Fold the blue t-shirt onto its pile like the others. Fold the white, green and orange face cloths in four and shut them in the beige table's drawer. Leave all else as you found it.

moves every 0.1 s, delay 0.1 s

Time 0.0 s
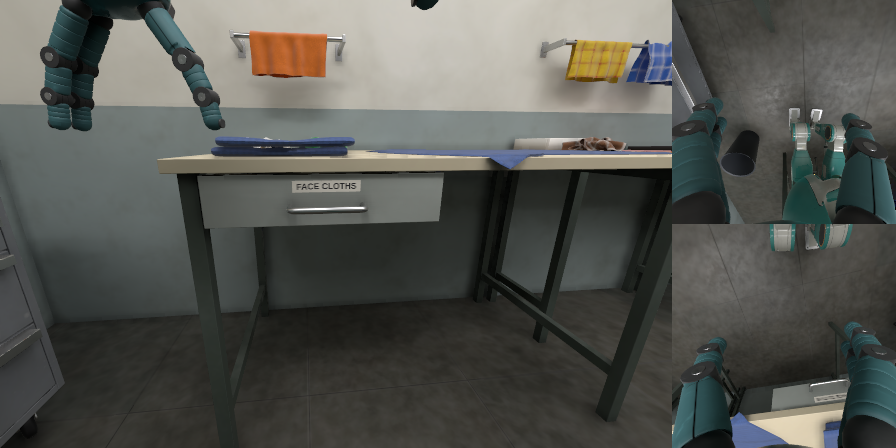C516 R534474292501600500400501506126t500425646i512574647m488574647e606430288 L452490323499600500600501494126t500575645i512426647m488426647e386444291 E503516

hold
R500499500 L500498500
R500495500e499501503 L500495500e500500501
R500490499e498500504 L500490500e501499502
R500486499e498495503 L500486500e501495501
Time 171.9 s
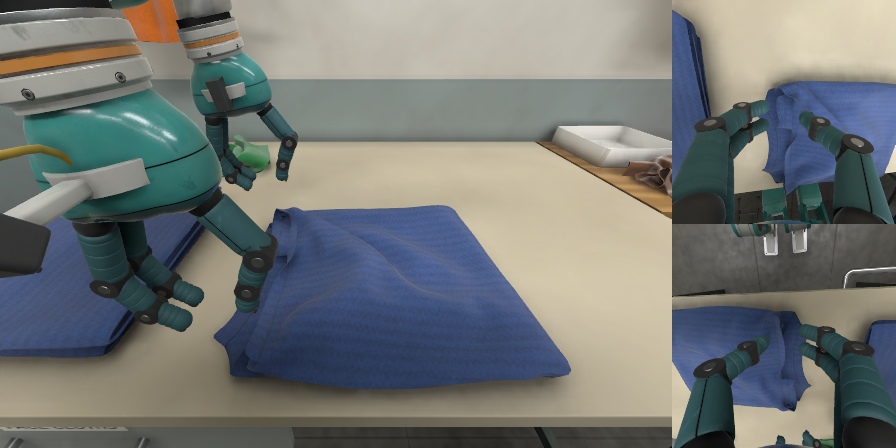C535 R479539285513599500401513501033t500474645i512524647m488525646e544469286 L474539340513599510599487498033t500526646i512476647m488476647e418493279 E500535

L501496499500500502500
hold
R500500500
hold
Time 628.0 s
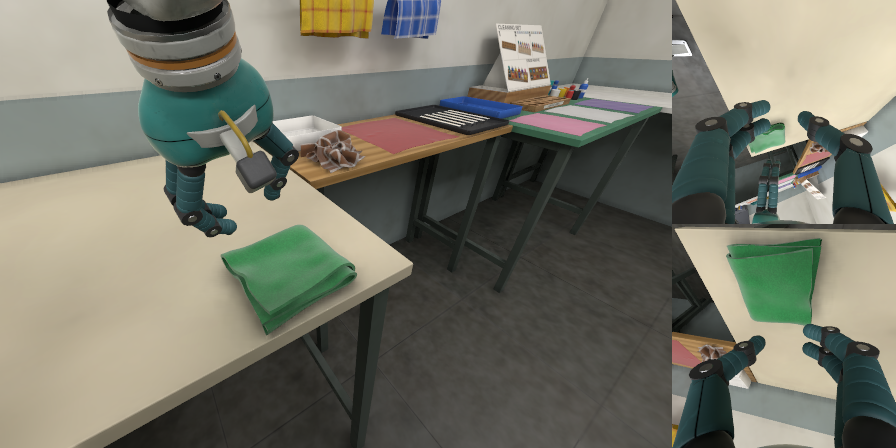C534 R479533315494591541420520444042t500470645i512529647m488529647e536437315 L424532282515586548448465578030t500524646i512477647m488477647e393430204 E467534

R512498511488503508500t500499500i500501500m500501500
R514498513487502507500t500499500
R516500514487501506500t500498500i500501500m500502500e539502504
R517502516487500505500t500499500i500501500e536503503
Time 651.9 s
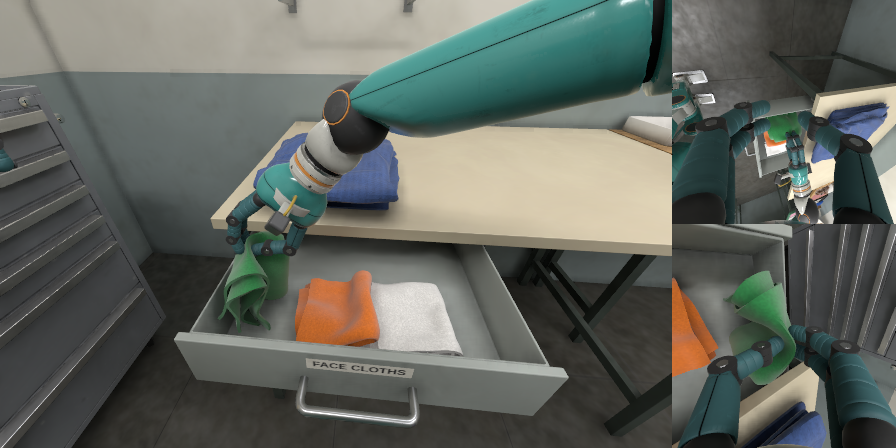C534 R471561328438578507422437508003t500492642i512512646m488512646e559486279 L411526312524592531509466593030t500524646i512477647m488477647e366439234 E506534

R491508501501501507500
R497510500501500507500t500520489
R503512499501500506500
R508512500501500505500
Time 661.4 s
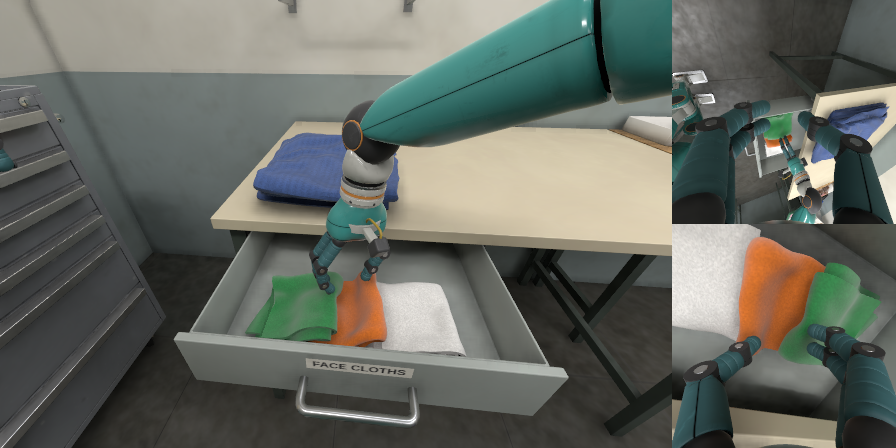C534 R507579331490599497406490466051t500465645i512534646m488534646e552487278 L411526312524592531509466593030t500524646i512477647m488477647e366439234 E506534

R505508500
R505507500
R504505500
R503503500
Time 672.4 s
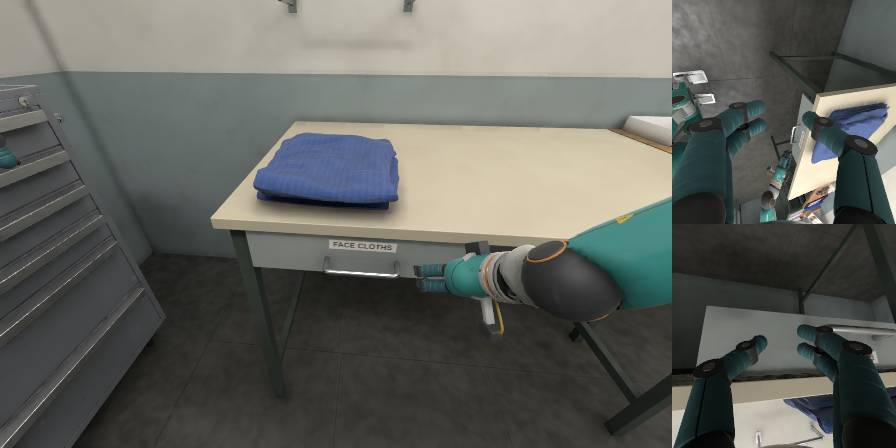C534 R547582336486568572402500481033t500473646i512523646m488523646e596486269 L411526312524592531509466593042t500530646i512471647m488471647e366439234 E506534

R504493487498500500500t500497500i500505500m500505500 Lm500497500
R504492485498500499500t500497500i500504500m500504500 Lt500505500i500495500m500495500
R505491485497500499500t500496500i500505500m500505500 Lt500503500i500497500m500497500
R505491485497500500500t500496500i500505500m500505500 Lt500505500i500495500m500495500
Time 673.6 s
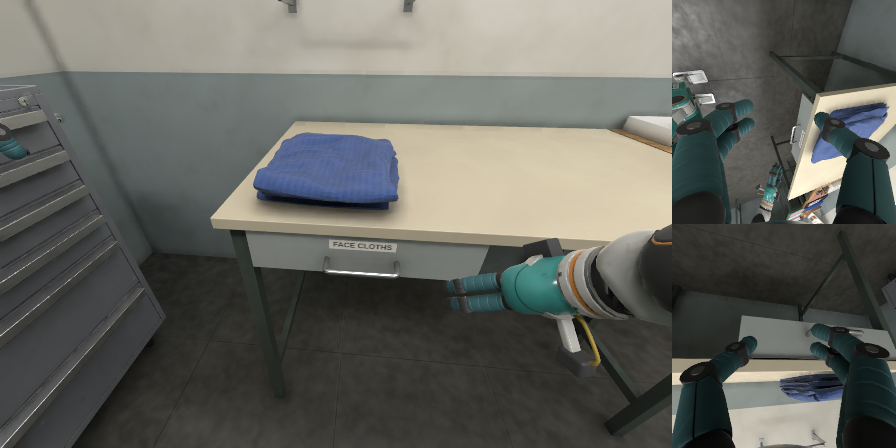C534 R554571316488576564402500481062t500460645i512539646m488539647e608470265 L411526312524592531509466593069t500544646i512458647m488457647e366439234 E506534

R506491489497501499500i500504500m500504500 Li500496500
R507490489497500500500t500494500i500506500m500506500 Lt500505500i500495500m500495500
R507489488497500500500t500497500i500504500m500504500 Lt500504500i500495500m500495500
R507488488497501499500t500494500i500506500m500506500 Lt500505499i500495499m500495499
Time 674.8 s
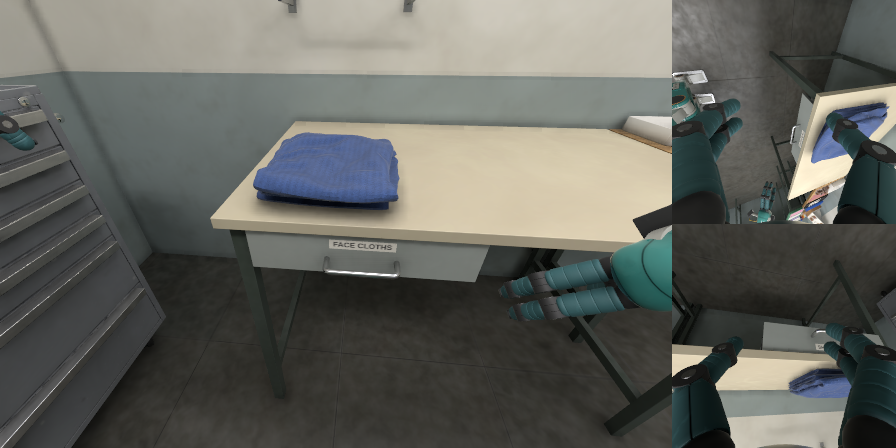C534 R564555300492585553401500484094t500444645i512554647m488555647e617451256 L411526312524592531509466593097t500558646i512444647m488443647e366439234 E506534

R510485488496501500500t500498500i500503500m500502500e514492480 Lt500502500i500497500m500497500
R509488490t500494500i500506500m500506500 Lt500504500i500496500m500496500
R507489493498500499500t500498500i500502500m500502500
R505493494t500496500i500504500m500504500 Lt500503500i500497500m500497500
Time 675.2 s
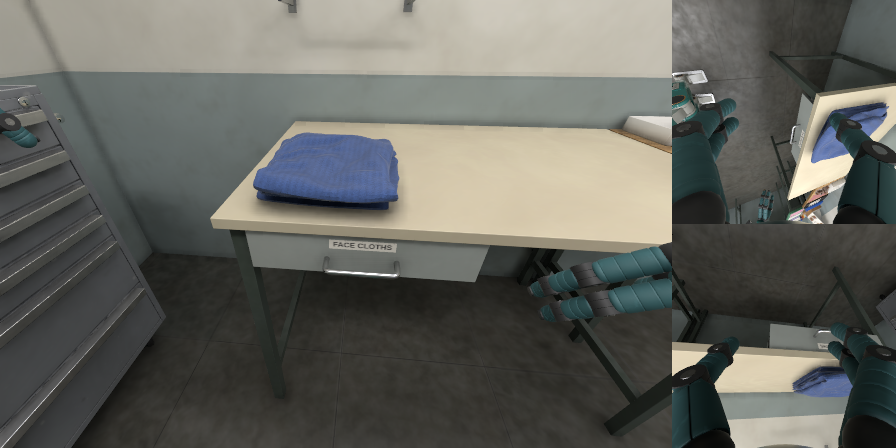C534 R569549295492587549401500485103t500439645i512560647m488560647e623447248 L411525312524592532509465593105t500562646i512439647m488439647e366439234 E506534

R503495496
R502497498499501500500
Rt500499500
R500500500500500500500
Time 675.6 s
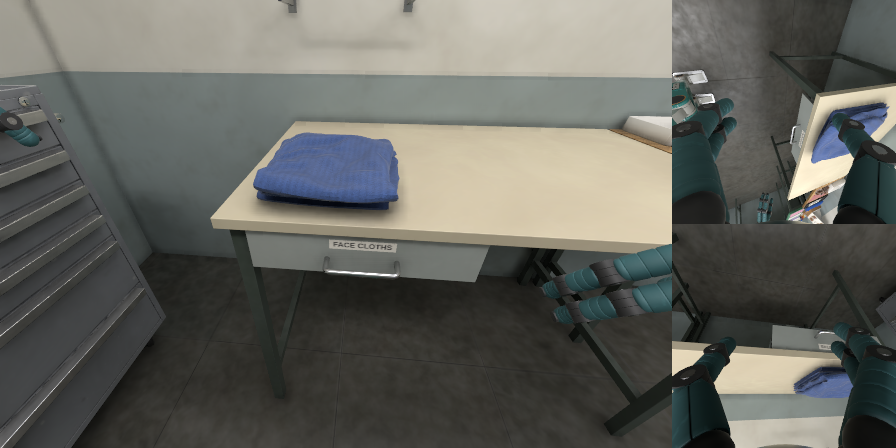C534 R570547294493588547401500486109t500436645i512562647m488562647e624444245 L411526312524592531509466593110t500564646i512437647m488437647e366439234 E506534

hold
hold
hold
hold
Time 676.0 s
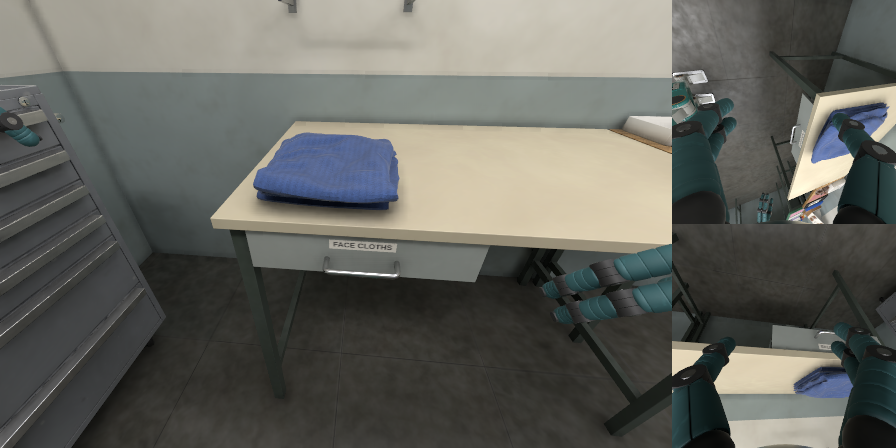C534 R570547294493588547401500486109t500436645i512562647m488562647e624444245 L411526312524592531509466593110t500564646i512437647m488437647e366439234 E506534

hold
hold
hold
hold
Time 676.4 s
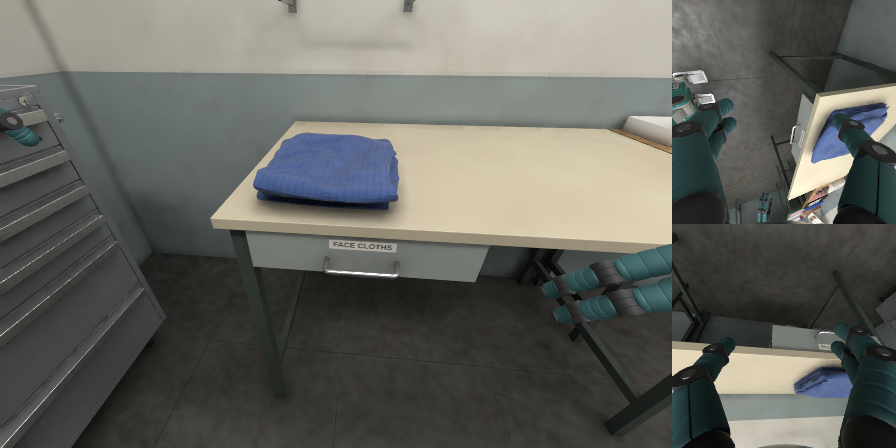C534 R570547294493588547401500486109t500436645i512562647m488562647e624444245 L411526312524592531509466593110t500564645i512437647m488437647e366439234 E506534

done
